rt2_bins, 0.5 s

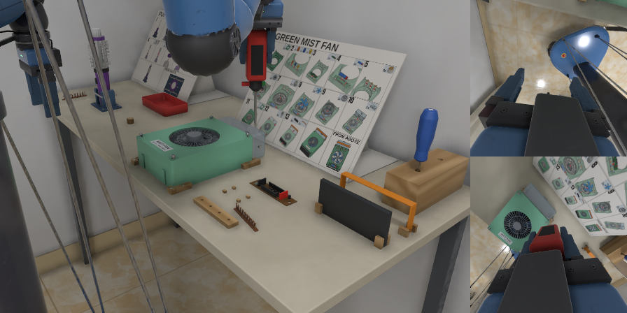R 489 -171 259, 23 11 -97, 44 -90 0, 46. L 274 229 167, 0 0 -100, -52 -85 0, 94. Base. Camera -393 -468 451, 84 33 -42, 36 -93 0

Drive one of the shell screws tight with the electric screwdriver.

0 128 140 124 129 127 135 180 128 128 128 128 128 128 0 128 128 128
